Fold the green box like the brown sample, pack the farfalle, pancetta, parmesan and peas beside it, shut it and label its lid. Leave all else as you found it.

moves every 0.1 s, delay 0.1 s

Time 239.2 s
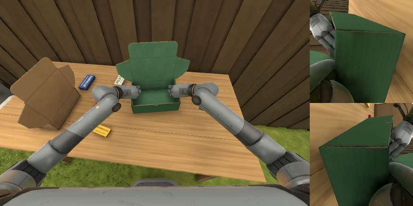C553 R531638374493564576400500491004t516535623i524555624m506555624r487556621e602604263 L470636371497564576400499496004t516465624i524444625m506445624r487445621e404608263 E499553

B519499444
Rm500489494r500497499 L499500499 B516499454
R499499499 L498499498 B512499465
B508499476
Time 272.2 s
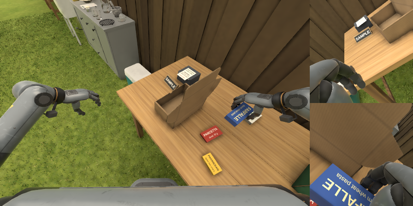C553 R603623329500600500443500582053t517513623i527582625m506582625r484583621e628558224 L423623335503600504431505428062t516492623i527414625m506414624r484414621e384592231 E499553

hold
hold
B499500500
B494500500
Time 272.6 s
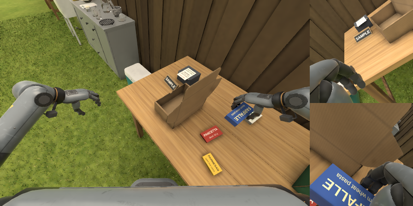C553 R603623329500600500443500582053t517513623i527582625m506582625r484583621e628558224 L423623335503600504431505428062t516492623i527414625m506414624r484414621e384592231 E499553

B487500500
B479500500
B472500501
B465500501
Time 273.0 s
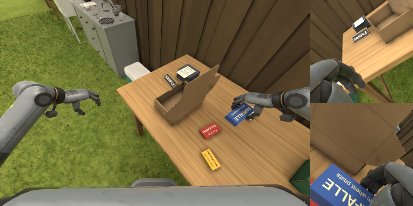C553 R603623329500600500443501582053t517513623i527582625m506582625r484583621e628558225 L423623334503600504431505428062t516492623i527414625m506414624r484414621e384592233 E499553

B458500501
B452500501
B447500501
B442500501
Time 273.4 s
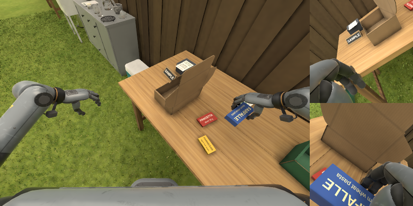C553 R603623329500600500443501582053t517513623i527582625m506582625r484583621e628558223 L423623334503600504431505428062t516492623i527414625m506414624r484414621e384592231 E499553

B438500500
B434500500
B432500500
B429500500
